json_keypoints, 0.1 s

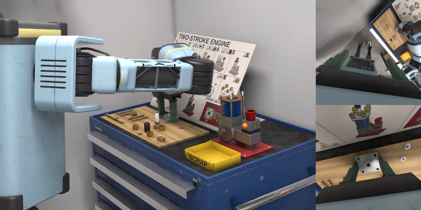R 505 -283 21, 0 0 -100, -56 -83 0, 57. L 361 -10 478, 0 0 -100, 0 -100 0, 110. Base. Camera -997 -889 558, 88 37 -29, 37 -93 -6
{"right": {"points": [505.8, -283.4, 141.3, 527.3, -251.5, 21.2, 483.7, -315.5, 21.4]}, "left": {"points": [360.4, -10.6, 597.9, 360.9, -75.4, 477.8, 360.9, 54.6, 478.0]}, "base": [0.0, 0.0, 0.000]}

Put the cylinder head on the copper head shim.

{"right": {"points": [505.8, -283.4, 151.3, 523.8, -256.6, 31.3, 487.2, -310.4, 31.4]}, "left": {"points": [360.3, -10.6, 597.9, 360.8, -75.5, 477.8, 360.8, 54.5, 478.0]}}
